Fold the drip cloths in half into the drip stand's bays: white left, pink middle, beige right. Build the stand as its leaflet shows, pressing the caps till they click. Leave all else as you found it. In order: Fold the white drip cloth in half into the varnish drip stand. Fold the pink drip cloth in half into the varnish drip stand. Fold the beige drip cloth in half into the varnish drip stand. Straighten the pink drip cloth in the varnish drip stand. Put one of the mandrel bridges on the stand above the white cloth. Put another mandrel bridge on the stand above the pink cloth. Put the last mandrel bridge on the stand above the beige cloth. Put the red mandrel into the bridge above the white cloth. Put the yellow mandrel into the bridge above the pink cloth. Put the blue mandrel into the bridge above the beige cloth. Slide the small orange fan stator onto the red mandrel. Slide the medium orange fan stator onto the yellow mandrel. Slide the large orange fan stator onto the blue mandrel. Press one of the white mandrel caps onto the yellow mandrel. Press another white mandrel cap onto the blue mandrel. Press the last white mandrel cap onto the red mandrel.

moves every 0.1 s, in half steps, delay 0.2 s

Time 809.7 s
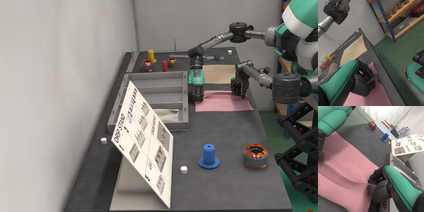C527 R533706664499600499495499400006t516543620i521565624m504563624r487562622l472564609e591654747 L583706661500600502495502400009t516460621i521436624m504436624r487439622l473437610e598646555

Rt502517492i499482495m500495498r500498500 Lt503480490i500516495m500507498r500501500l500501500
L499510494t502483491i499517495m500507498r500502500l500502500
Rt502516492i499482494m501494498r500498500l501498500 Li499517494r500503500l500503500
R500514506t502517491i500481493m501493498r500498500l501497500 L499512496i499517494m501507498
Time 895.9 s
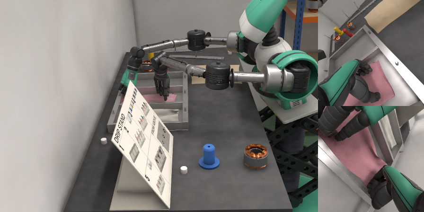C527 R443705683459585533496534406000t521544580i517548624m506543574r490540566l478539560e534654727 L493702668498598478494478403065t515493625i520413625m504413625r487412622l473411609e544647593

Ri500497499 L508504500
R499508502 L508502500
Ri500498499 L508502500
Ri500500501r500500501 Li501499500
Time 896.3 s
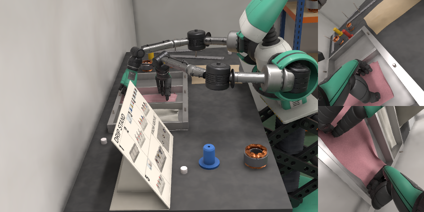C527 R443705683459585532496534406000t521544580i518545623m506543574r490540566l478539560e534654727 L494702668498598478494478403066t515493624i521413625m504413625r487412622l473411609e544647591

Ri500501501 L502502500
hold
Ri499503501
hold
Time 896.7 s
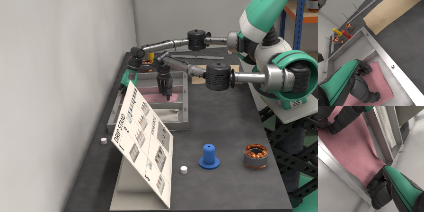C527 R443705683459585532496534406000t521544580i518545624m506543574r490540566l478539560e534654727 L495702668498598478494478403066t515493624i521413625m504413625r487412622l473411609e544647591

Ri499503501r501501501
R500506502i499503501
R500498502i499504501r500501500 L500494498
R502490501 L500484498i500499500
R506476500i499504501 L500472494502500500500
R510466498i500502501 L503462489506500500500i499500500
R512464497r500499500 L506460484508500500500i500501500
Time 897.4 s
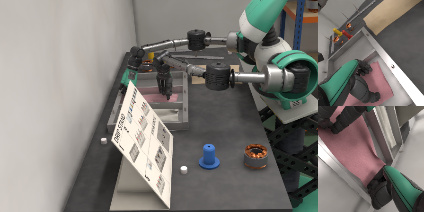C527 R443704683460585533496534406000t521544580i517547624m506543574r490541566l478539560e535653728 L495700668499598478494478403066t515493624i522412625m504413625r487412622l473411609e544645590

R512468497i500501500 L507462480510498499500i500501500
R512470497497502497500i500499500 L509466477510498498500
R514468497495502495500 L509466477508500498500
R515468496492502492500 L511468477508500500500e503488464
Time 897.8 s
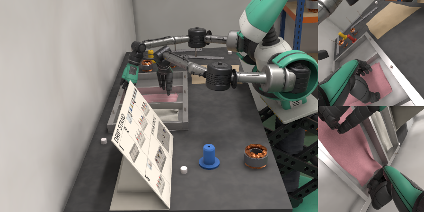C527 R445697683460585533496534406000t521544580i517548625m506543574r490540566l478539560e536651729 L496692664499599484494484401066t515493624i521413625m504413625r487412622l473411609e544643582

R515468496487502489500 L512468476508500500500e507486461
R517468496484502486500 L514470476508500498500e507490463
R519468495486504485500 L514470476508500498500
R519470495486504487500 L516472473508500498500
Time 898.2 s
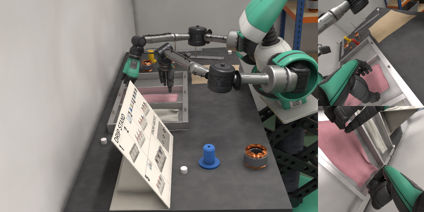C527 R449690682466590527497527404000t521544580i517548624m506543574r490540566l478539560e536649730 L499685659499600490494490401066t515493624i521413625m504413625r487412622l473411609e546641573

R519470493486504487500 L518472473508500498500
R521472493486504485500 L518474473506500500500
R521474493486502487500 L518478473506500500500
R517480494489502490500 L515482478506500499500
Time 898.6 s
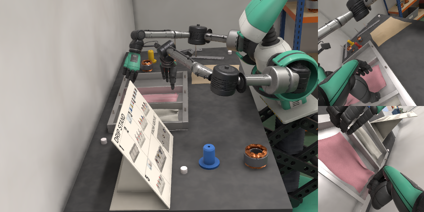C527 R453684680476596518496517402000t521544580i517548624m506543574r490540566l478539560e536648730 L502679654500600496494496400066t515493624i521413625m504413625r487412622l473411609e548640565

R514486497492502492500 L512488482
R508492498e503492503 L506494490
hold
hold
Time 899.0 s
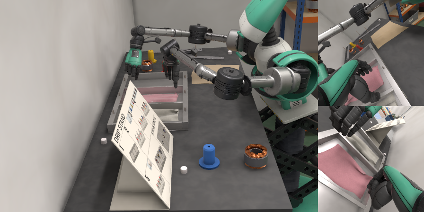C527 R457680678483598511496511401000t521544580i517548624m506543574r490540566l478539560e536648731 L505676650500600499494499400066t515493624i521413625m504413625r487412622l473411609e549641560

L500500502502500500500
hold
hold
Ri500501500 L502498500
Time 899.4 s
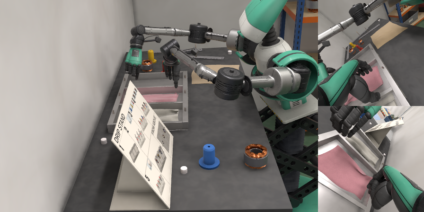C527 R457680678484598511496510401000t521544580i517548624m506543574r490540566l478539560e537647731 L505676650500600500494500400066t515493624i521413625m504413625r487412622l473411609e550641560

Rt500500508i499509502m500500504
Rt498491530i499528505m499501521r500499513l501498505
Rt496467542i501540503m498522541r499507537l500501526
Rt495449532i503545497m498555543r497544553l497525546
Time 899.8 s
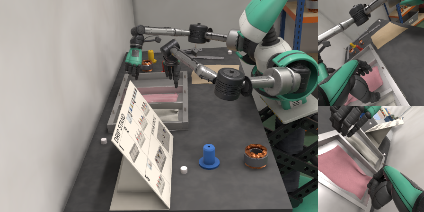C527 R457680678484598511496510401000t520544592i516559627m506542582r490539570l478538561e537647731 L505676650500600500494500400066t515493624i521413625m504413625r487412622l473411609e550641559

Rt497456513i505531495m499553527r498561540l493555539
Rt498473500m500538508r499550515l494558515
Rm500517500r500523500l499536497
Rr500512498l501516494
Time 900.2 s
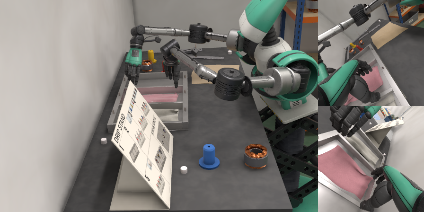C527 R457680678484598511496510401089t516495624i520603625m504595626r488588624l473577611e537647731 L505676650500600500494500400066t515493624i521413625m504413625r487412622l473411609e550641559

Rl500508496
Rr500505499
hold
B498497500
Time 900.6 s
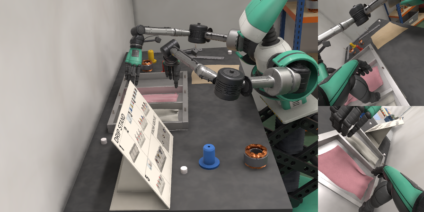C527 R457680678484598511496510401096t515488623i521605624m504606625r488606622l472603603e537647731 L505676650500600500494500400066t515493624i521413625m504413625r487412622l473411609e550641559

B493492500
B488487500
B483481500
B479476500
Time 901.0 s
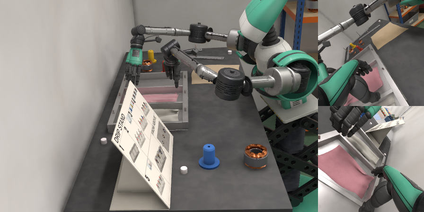C527 R459680681484598511496510401096t515488623i521605624m504606625r488607622l472604602e539647735 L507676653500600500494500400066t515493624i521413625m504413625r487412622l473411609e552641563

B475472501
B472468500
B468464500
B466461500
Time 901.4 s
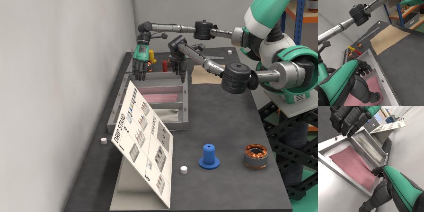C527 R468680695484598511496510401096t515488623i521605624m504606625r488607622l472604602e547647748 L516676666500600500494500400066t515493624i521413625m504413625r487412622l473411609e560641576

B464459501
B462458501
B462457500
B462457500
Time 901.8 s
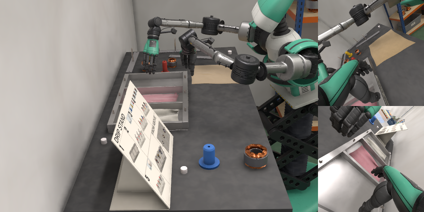C527 R479680712484598511496510401096t515488623i521605624m504606625r488607622l472604602e557647762 L527676683500600500495500400066t515493624i521413625m504413625r487412622l473411609e570641590

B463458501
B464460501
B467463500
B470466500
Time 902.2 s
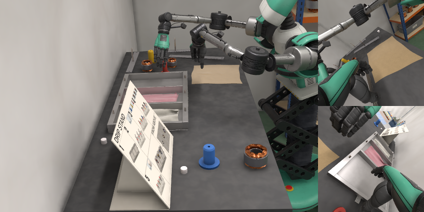C527 R494680734483598510496510401096t515488623i521605624m504606625r488607622l472604602e573647787 L542676706500600500495500400066t515493624i521413625m504413625r487412622l473411609e587641615

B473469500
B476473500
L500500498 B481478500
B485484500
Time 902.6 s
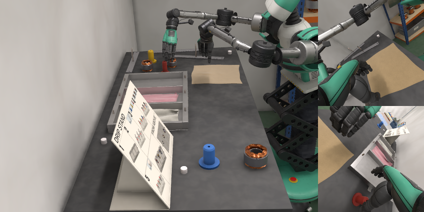C527 R502680748483598510496510401096t515488623i521605624m504606625r488607622l472604602e581647799 L551676719500600500495500400066t515493624i521413625m504413625r487412622l473411609e594641627

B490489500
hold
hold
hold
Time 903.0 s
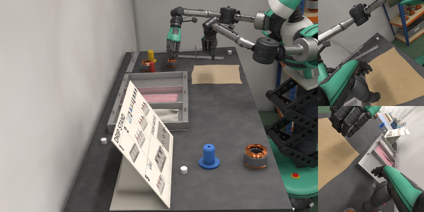C527 R507680755483598510496510401096t515488623i521605624m504606625r488607622l472604602e586647808 L555676726500600500495500400066t515493624i521413625m504413625r487412622l473411609e600641636

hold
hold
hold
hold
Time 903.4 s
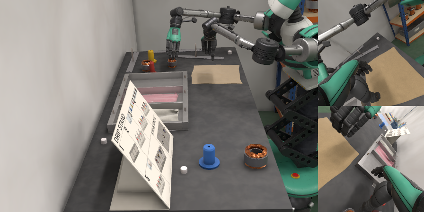C527 R507680755484598511496510401096t515488623i521605624m504606625r488607622l472604602e586647808 L555676726500600500495500400066t515493624i521413625m504413625r487412622l473411609e600641636

hold
R507500496500500498500t500501500m500499500r500499500 L507502502
R517498494497502497500t500502501i500498501m500497500r500497500l500498501 L514504505500502500500
R526498489497504497500t500502501 L522508507
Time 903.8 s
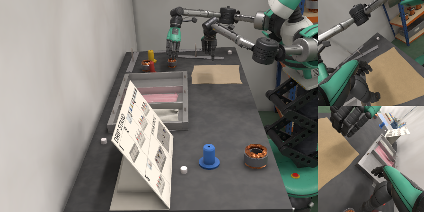C527 R507680754484598510496510401096t515488623i521605624m504606625r488606622l472604602e586647808 L555676726500600500495500400066t515493624i521413625m504413625r487412622l473411609e600641636

R533500485497504495500t500503501i500496501m500498500 L530512511500504500500
R537502484494504493500t500506501i500496501r500498500l500499501 L532516512500504500500
R535504485494504491500t500511502i499495501m500498500r500496500l500497502 L532516510500504500500r500501500
R535506485494504491500t500502500i500498500m500496500l500499501 L532516510502504500500m500501500
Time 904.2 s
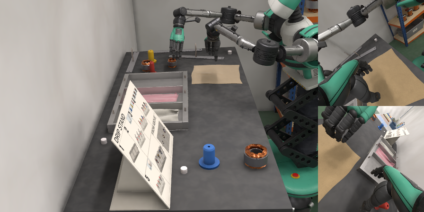C527 R514680751488599508493507400095t515493624i521601625m504603625r488603622l472602603e589648812 L561679728500600500492500400066t515493624i521413625m504413625r487412622l473411609e600642635

R535506485494504491500t500507501i500495500r500495500l501496502 L532518510502504500500
R533506485494504493500t500499499i500500499r500499500l501499501 L532520510500504500500e502504493
R531508486494504493500t500502499i500497499m500495500r500496500l500496502 L532522512500504500500t500499500l500501500e503500495
R530508488494504491500i500498500m500495500l500498501 L532522512500504500500i500501500l500499500
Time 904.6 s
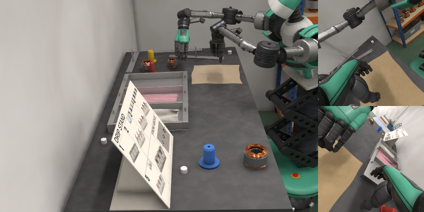C527 R522682748494600504491503401083t515500625i521596626m504600625r488598622l472598606e592650816 L568683730500600501489501401065t515493624i521413625m504413625r487413622l473411609e601644633

R529508491494504491500t500502500i500496500m500495500r500496500l500497501 L532522510500504500500l500499500
R526514489496504493500t500504500i500497500m500499500r500497500 L531524509
R522516490497502497500t500511501i500493501m500498500r500496500l500497501 L529524509502502500500r500501500
R523520492t500501500i500499500m500499500 L529524509i500501500
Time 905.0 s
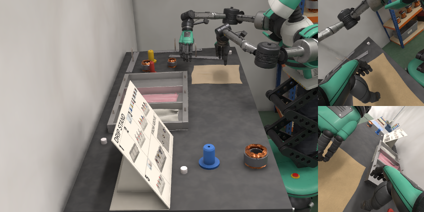C527 R528684745499600500488500401077t515501624i521593625m504594625r488594622l472594607e594651819 L575688733500600501487501401064t515493624i521413625m504413625r487413622l473411609e601645632

R523524492t500508500i500495500m500496500r500496500l500498501 L529526507
R521530493500500498500t500498499i500500499m500498500r500498500 L527526508
R519532493t500500499i500498500m500495500r499497500l500498501 L525526508l500501500
R515534494t500504500i500497500m500498500e508504508 L523526509t500499500m500501500l499500500e498500500
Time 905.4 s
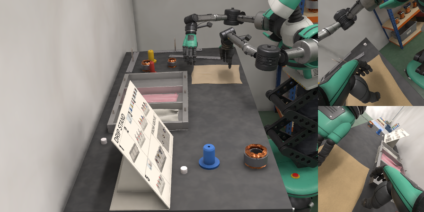C527 R533689744500600500487500401066t515508625i521588625m504591625r488590622l472592608e596653822 L581693735500600502486502401064t515493624i521414625m504413625r487413622l473411609e601647631

R513536495t500501500i500498500m500498500r500498500l500497501 L522526507l500501500
R511536495t500502500i500499500r500498500 L522526505
R512536497t500499500i500499500m500497500r500498500l500498500 L518524506
R508530498m500496500 L514520505
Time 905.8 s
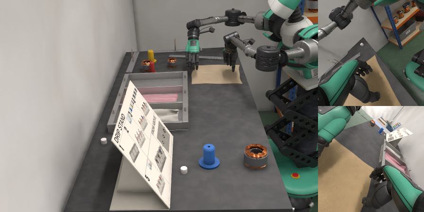C527 R535697743501600499487499401064t515509624i521586625m504589625r487587622l472589609e597655823 L585699736500600502486502401063t515492624i521414625m504414625r487413622l472412609e601648631

R506522499m500497500 L511512503
R504510499 L506506500
hold
hold
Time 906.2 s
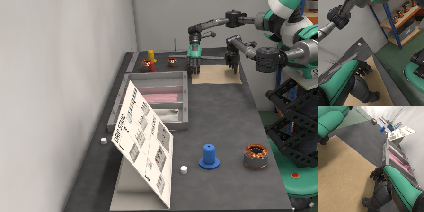C527 R537702742501600499487499401062t515509624i521585625m504586625r487586622l472588609e598657824 L588702737500600502486502401063t515492624i521414625m504414625r487413622l473412609e601649631

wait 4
R500500502
hold
hold
R500498500
hold
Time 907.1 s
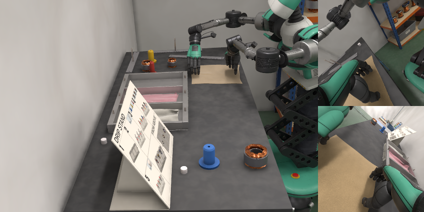C527 R537702742501600499487499401062t515509624i521585625m504585625r487586622l472588609e598657824 L588702737500600502486502401063t515492624i521414625m504414625r487413622l473412609e601649631

hold
R500504500 L500502500
R500508502 L502506501
R500508502 L502508501
R500508502 L502508500
R500506502 L500506500
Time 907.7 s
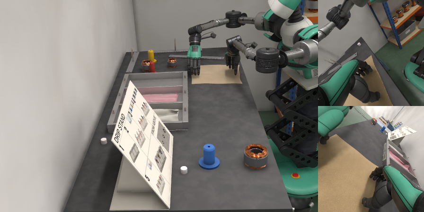C527 R537704743501600499487499401062t515509624i521585625m504585625r487586622l472588609e598657824 L588703737500600502486502401063t515492624i521414625m504414625r487413622l473412609e601650631

R500504502 L500504500
hold
hold
hold
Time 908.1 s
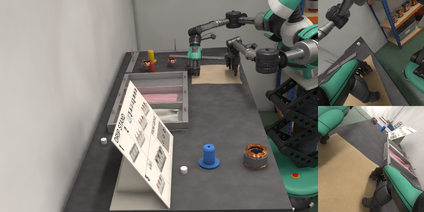C527 R537705743501600499487499401062t515509624i521585625m504585625r487586622l472588609e599658824 L588704737500600502486502401063t515492624i521414625m504414625r487413622l473412609e601650631

hold
hold
L502500500
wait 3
R502502500 L500502502
R502508500 L500508502
R500512500 L500510500
R500512500 L500510500
R500512500 L502510500
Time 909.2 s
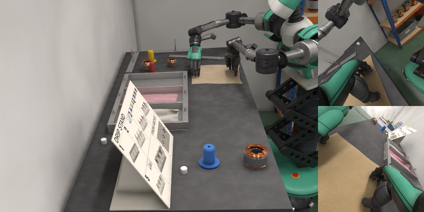C527 R537705743501600499487499401062t515509624i521585625m504585625r487586622l472588609e599658824 L588705737500600502486502401063t515492624i521414625m504414625r487413622l473412609e601651631

hold
hold
Lt501499500
L500508498i500501500
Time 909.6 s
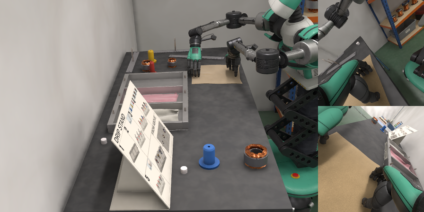C527 R537706743500600500487500401062t515508624i521585625m504585625r487586622l472588609e598658824 L588706737499600501486501401063t514492624i521414625m504414625r487413622l473412609e601651632

hold
hold
Rm500501501 Lt501498500
Rt500501501 Lm501501500
hold
Rt500502500 Lt502498501
R499510502m500502500
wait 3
L500510498500500498500t502498500m499500500
